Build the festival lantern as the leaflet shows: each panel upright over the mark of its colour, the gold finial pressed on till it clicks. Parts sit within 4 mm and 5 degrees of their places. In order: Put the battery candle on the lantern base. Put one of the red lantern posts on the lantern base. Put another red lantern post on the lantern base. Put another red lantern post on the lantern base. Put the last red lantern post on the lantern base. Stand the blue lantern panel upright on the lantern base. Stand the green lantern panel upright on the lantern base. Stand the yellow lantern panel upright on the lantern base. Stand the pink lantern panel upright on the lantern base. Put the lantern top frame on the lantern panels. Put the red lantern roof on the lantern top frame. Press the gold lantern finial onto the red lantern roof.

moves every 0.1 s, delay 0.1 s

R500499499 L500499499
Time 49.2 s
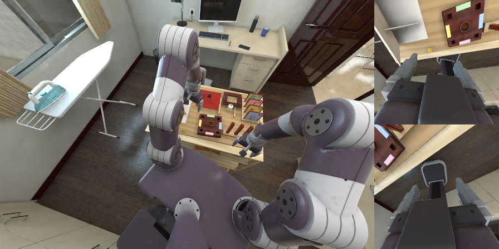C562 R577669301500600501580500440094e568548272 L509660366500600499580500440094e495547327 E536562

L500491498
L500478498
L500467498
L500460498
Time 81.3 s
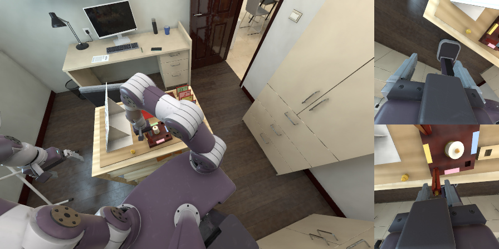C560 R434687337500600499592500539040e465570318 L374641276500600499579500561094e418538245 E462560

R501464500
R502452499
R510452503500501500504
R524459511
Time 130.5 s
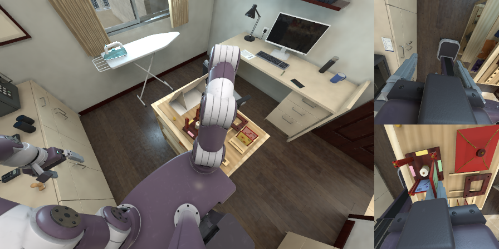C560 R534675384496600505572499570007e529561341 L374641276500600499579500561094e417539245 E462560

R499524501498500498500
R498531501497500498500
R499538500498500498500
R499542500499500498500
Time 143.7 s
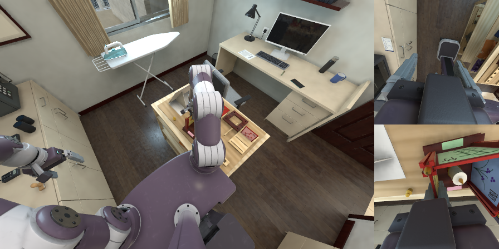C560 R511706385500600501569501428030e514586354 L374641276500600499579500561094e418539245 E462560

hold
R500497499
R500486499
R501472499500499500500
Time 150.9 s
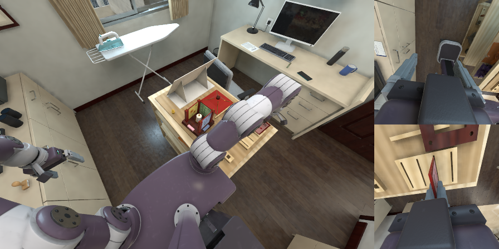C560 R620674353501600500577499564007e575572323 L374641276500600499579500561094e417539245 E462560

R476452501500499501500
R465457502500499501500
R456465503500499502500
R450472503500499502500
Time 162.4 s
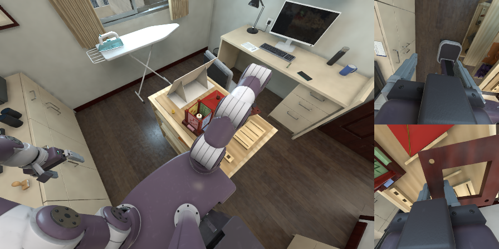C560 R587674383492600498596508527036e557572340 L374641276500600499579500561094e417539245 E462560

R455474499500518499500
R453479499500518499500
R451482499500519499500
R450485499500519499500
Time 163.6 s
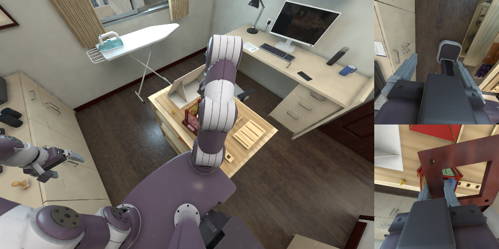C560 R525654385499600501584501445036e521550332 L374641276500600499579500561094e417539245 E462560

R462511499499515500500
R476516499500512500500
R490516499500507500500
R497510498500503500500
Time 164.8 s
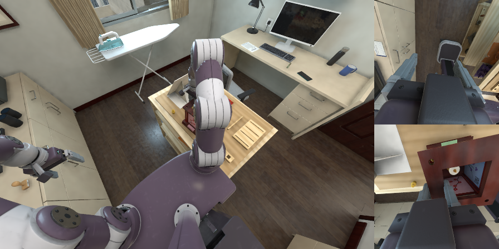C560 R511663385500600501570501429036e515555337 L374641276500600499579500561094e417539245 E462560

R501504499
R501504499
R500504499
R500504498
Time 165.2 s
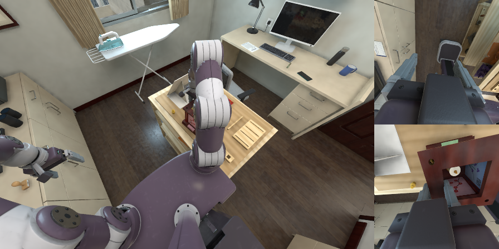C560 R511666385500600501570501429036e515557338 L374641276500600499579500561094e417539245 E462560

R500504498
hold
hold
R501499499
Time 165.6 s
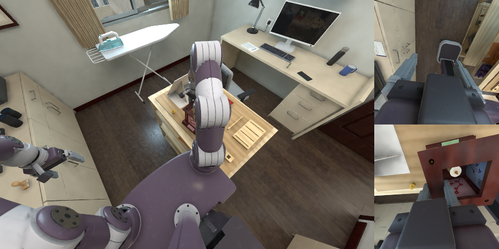C560 R511667385500600501570501429036e515557339 L374641276500600499579500561094e417539245 E462560

hold
R500499499500501500517
hold
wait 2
R501498498
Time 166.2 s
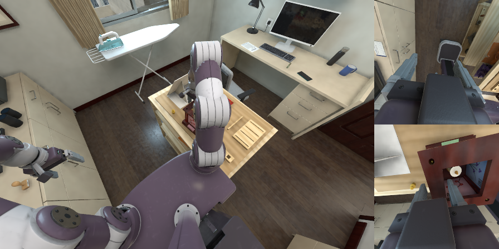C560 R511667385500600501569501428053e515557339 L374641276500600499579500561094e418539245 E462560

R501489499
R503479501500499499503
R513475509501498498500
R526477518503497498500
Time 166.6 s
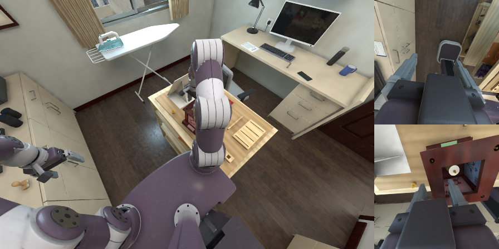C560 R513660387501600502570500429056e516554336 L374641276500600499579500561094e418539245 E462560

R535489525503497497500
R540500530503497496500
R541508531504497496500
R541511530504497497500
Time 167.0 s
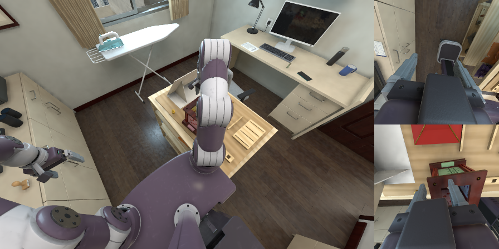C560 R529658399505600506574500432056e522558341 L374641276500600499579500561094e417539245 E462560

R541513529504497497500
R540514528505497496500
R539515528505497496500
R538516529505497496500
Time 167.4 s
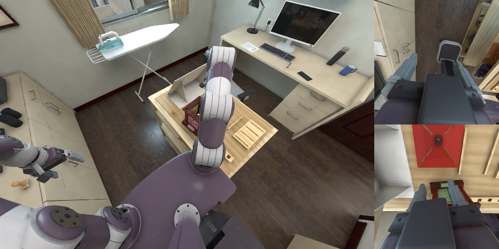C560 R547665411509599511577500436056e531568349 L374641276500600500579500561094e417539245 E462560

R538520529505496496500
R536523527505496496500
R530526522504497497500
R524528517504498497500
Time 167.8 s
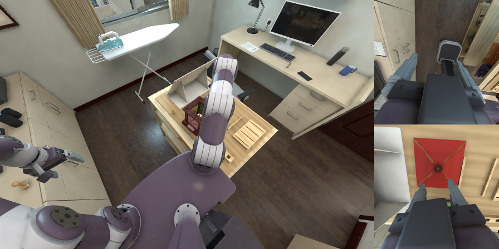C560 R562674422513598516580500440056e538583355 L374641276500600499579500561094e417539245 E462560

R515525511504498497500
R506519505
R501511500502499499500
R500505499
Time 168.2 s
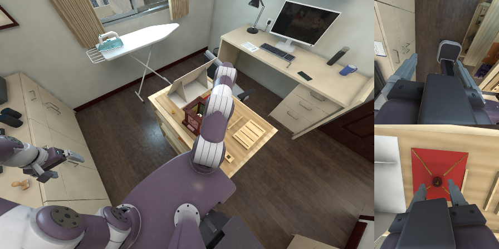C560 R566683426515597520581500441056e540592357 L374641276500600499579500561094e417539245 E462560

hold
hold
R499499499
hold
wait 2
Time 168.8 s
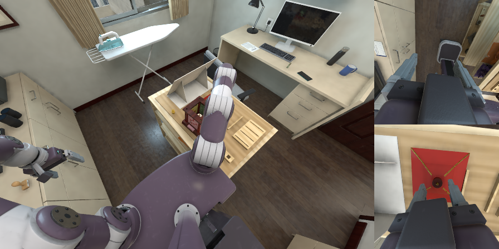C560 R566684426515597520581500442056e540592357 L374641276500600499579500561094e417539245 E462560

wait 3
R499507497
R499516497
R499521497
R500520498501501500500
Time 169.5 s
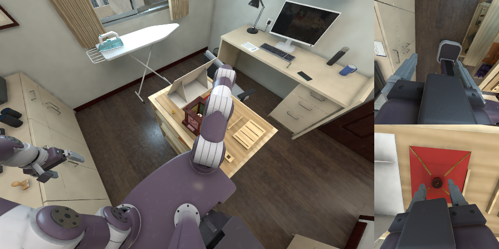C560 R566689426515597520581500442056e540596358 L374641276500600499579500561094e417539245 E462560

R500515499
R500509498
R499503499
hold
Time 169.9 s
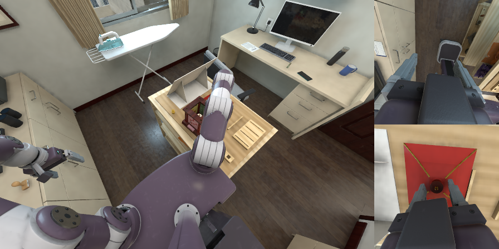C560 R565695425515597520581500441056e540600358 L374641276500600499579500561094e417539245 E462560

hold
R500498499500500500465
hold
hold
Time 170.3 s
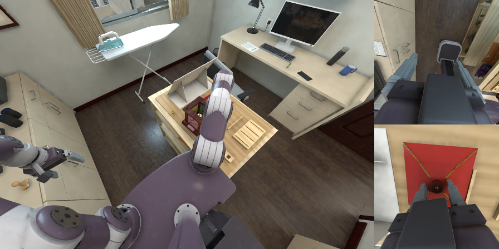C560 R565695425515597521581500441031e540600359 L374641276500600499579500561094e417539245 E462560

hold
R500497498
R500487498
R500473499500499500500
R500458499
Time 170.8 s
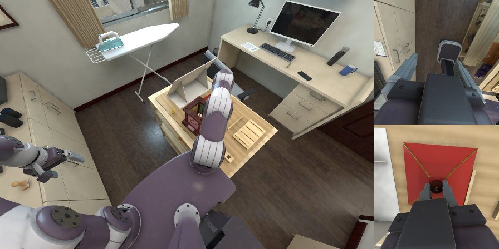C560 R565692425515597521581500441031e540596357 L374641276500600499579500561094e417539245 E462560

R500448498500499500500
R500444499500499500500
R499444498500499500500
R496446495500498500500
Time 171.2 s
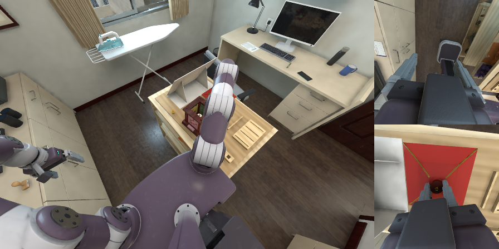C560 R565671425515597521582500442031e539581354 L374641276500600499579500561094e417539245 E462560

R492448490
R484454480500499500500
R477461471500499500500
R472470464500499500500
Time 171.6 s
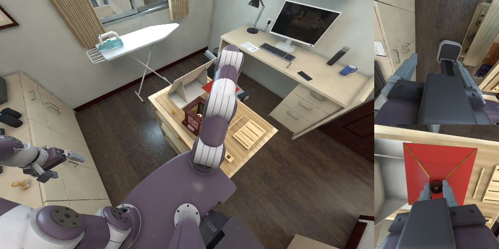C560 R560651419514596522583500444031e534563344 L374641276500600499579500561094e417539245 E462560

R469478460499498500500
R467485458
R466490457
R466493457499499501500
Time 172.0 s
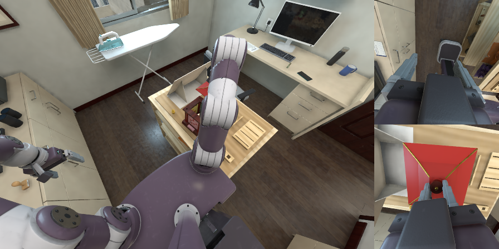C560 R547643404515596523584500446031e527549331 L374641276500600499579500561094e417539245 E462560

R467494457499498501500
R466495456
R466497457499499500500
R468501460499499500500
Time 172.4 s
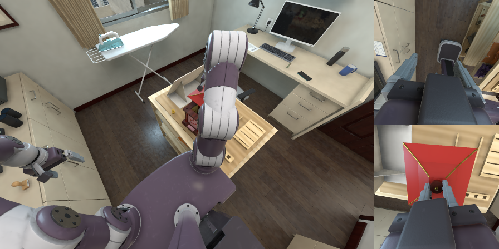C560 R533641386514596523585500447031e520542317 L374641276500600499579500561094e417539245 E462560

R472505464
R482509475500499501500
R491512486e496499501 Le500501500
R497509494499499500500 L501499499
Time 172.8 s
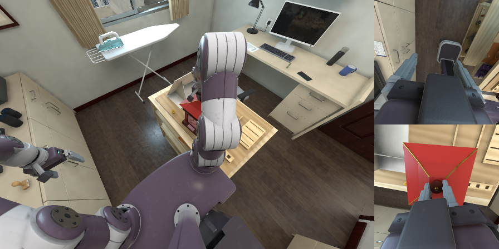C560 R523645374513596523586501448031e518540313 L374641276500600499579500561094e418539246 E462560

R499504498
R500500499500500500500
hold
hold
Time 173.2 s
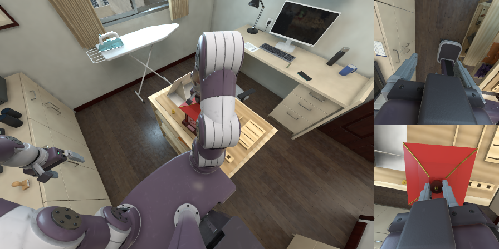C560 R522647373513597522586500449031e517540313 L374641276500600499579500561094e417539245 E462560

hold
R501499499
hold
R501499499
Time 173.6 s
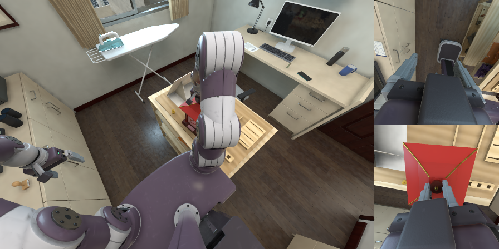C560 R522647373513597522586500449031e517540313 L374641276500600499579500561094e417539245 E462560

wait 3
R501501499
R501503499
R501504499500500501500
R500504498
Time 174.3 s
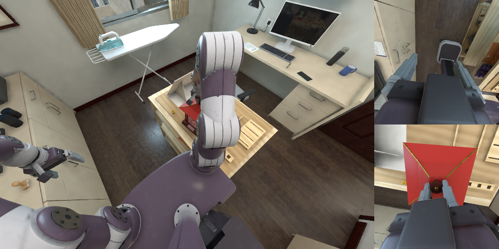C560 R522648374513597522586500449031e517541315 L374641276500600499579500561094e417539245 E462560

R500504498
R500504498
R500504498
R500503499
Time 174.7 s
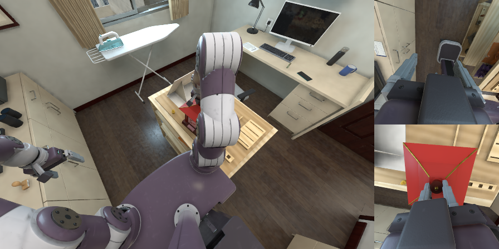C560 R522651373513597522586501449031e517542316 L374641276500600499579500561094e417539245 E462560

hold
R500499498500500500500
hold
hold
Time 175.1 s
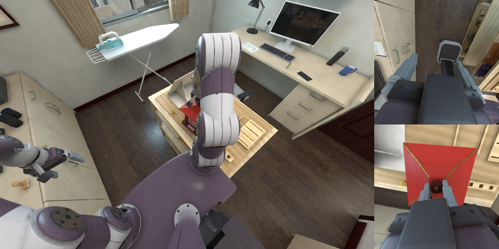C560 R522652373513597522586500449031e517542316 L374641276500600499579500561094e417539245 E462560

R501499499
R501500499500500500521
hold
hold
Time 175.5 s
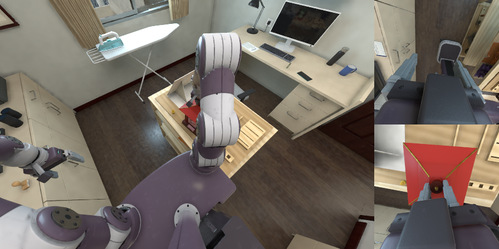C560 R522652373513597522586500449052e517542317 L374641276500600499579500561094e417539245 E462560

hold
R500493499
R500482499
R493475504
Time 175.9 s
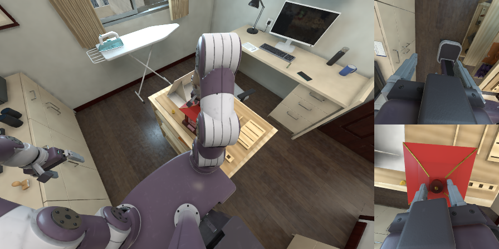C560 R522650373513597522586500449052e517541314 L374641276500600499579500561094e417539245 E462560

R480476510499500501500
R467485517498500501500
R459497522498500501500
R455506524498500501500
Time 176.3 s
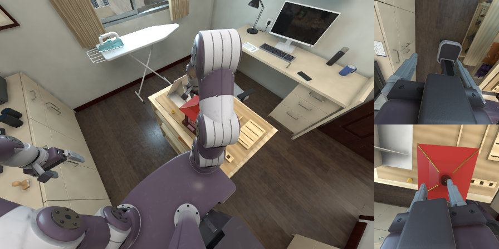C560 R512642379512597521586500449052e512541317 L374641276500600500579500561094e417539246 E462560

R454510523498500501500
R456512522499500502500
R457515521499500502500
R459521520499500502500
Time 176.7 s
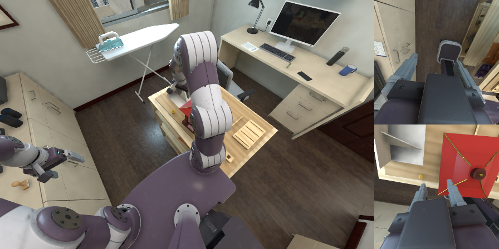C560 R492646389511598517586499448052e503549328 L374641276500600499579500561094e418539245 E462560

R462528519499499502500
R468535516499499502500
R476542512499500502500
R485547507499500502500
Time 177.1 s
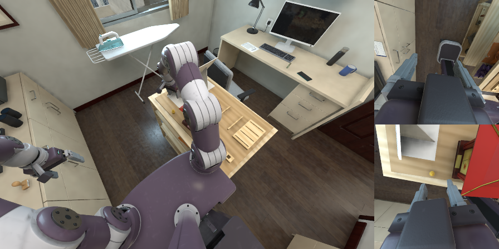C560 R477659397510598515586499449052e494562339 L374642276500600499579500561094e418539245 E462560

R493551502
R499550500500500502500
R501546499499500502500
R501538498
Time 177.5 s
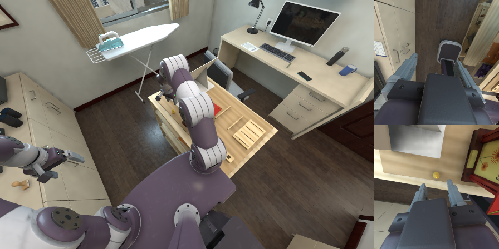C560 R474680398508599512586499449052e490577346 L374641276500600500579500561094e418539245 E462560

R501528498500500501500
R501517498
R501508499
R501502499
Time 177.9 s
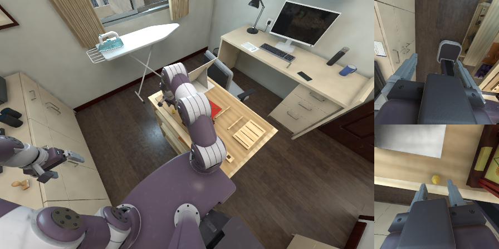C560 R474691398507599511586500449052e489583349 L374641276500600499579500561094e418539245 E462560

hold
R500500499
hold
hold
R499511500
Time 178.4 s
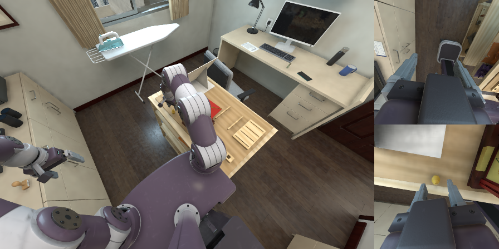C560 R474692398507599512586500449052e489583349 L374641276500600499579500561094e418539245 E462560

R498524500
R498532499
R499532499
R500526499
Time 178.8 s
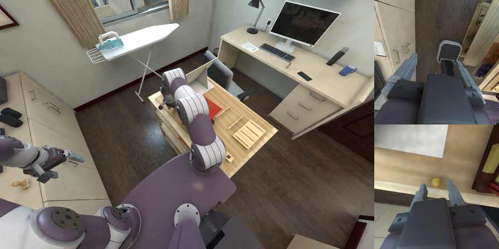C560 R473702398507599511586500449052e487594351 L374641276500600499579500561094e418539245 E462560

R500516499
R501507498
hold
hold
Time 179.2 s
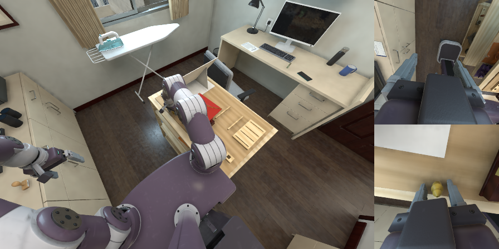C560 R473709398507599512586500449052e487597352 L374641276500600499579500561094e418539245 E462560

R500499500500500500466
hold
hold
R501499499
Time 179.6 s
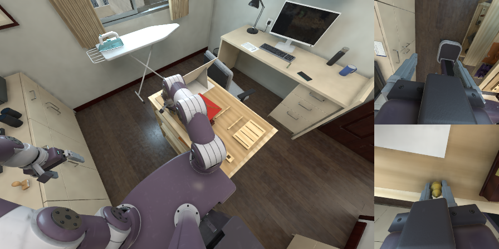C560 R473709398507599512586500449027e487597352 L374641276500600499579500561094e418539245 E462560

R501497499
R501488499
R501475499
R500461499
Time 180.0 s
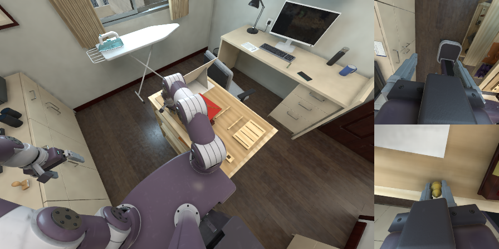C560 R473704398507599512586500449027e488593351 L374641276500600499579500561094e418539245 E462560

R500452499
R500448499
R501447499
R504448498
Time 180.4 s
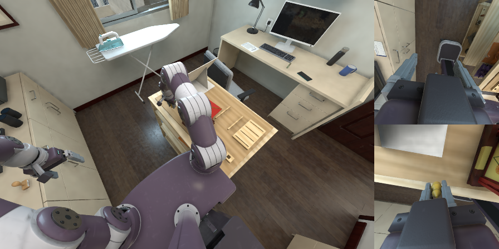C560 R473682398507599512586500449027e490577346 L374641276500600499579500561094e418539245 E462560

R508448496
R515451492
R522453489
R529458485
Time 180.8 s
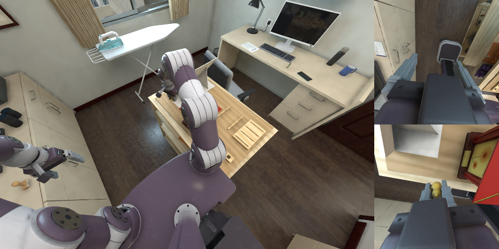C560 R479662395507599512586501449027e496561338 L374641276500600499579500561094e418539245 E462560

R533462482
R537466481
R539470480
R541473479
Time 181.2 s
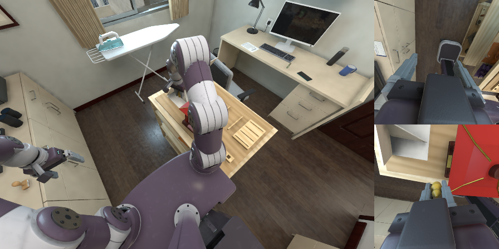C560 R494647388507599512586501449027e506548328 L374641276500600499579500561094e418539245 E462560

R542475479
R543478478500500499500
R543481478
R541490478
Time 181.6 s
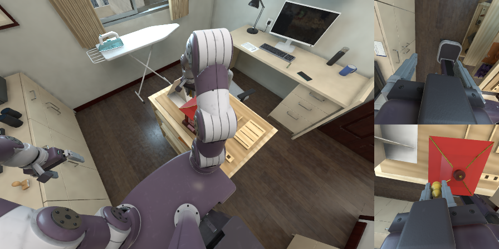C560 R512638379507599513586501449027e515540316 L374641276500600499579500561094e418539245 E462560

R535501481
R523510488
R511514494
R504511498
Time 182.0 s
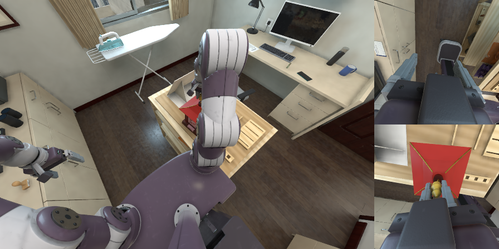C560 R522641374507599512586500449027e518540314 L374641276500600499579500561094e417539246 E462560

hold
R500500499
hold
hold
